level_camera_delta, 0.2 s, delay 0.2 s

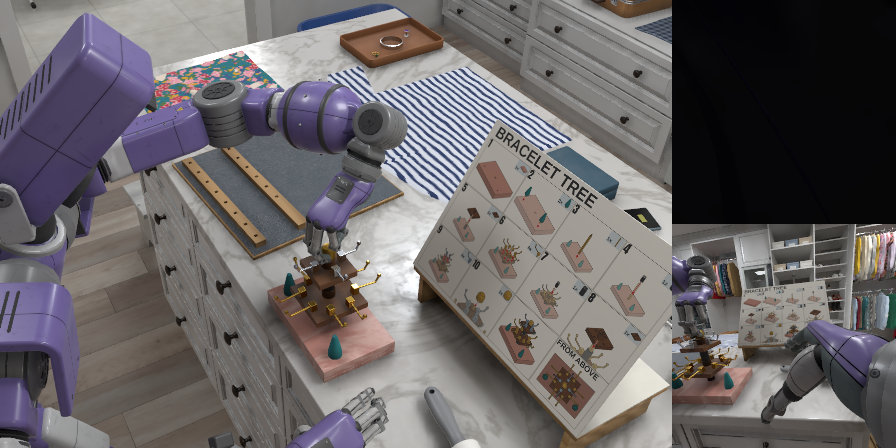R -6 863 612, 8 64 77, 88 -41 25, 96, tips 15 -12 123, 21 106 124, 4 106 125, -13 107 122. L -16 816 908, -1 100 -1, 66 1 75, 17, tips 15 -30 124, 23 -63 125, 6 -62 125, -10 -43 56. Base. Camera 1904, 0 64 77, 100 0 0

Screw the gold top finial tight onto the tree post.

R500500500t500500500i500500500m500500500r500500500 L500500500500500500506t500503500i500497500m499497500r500501501 B500500500
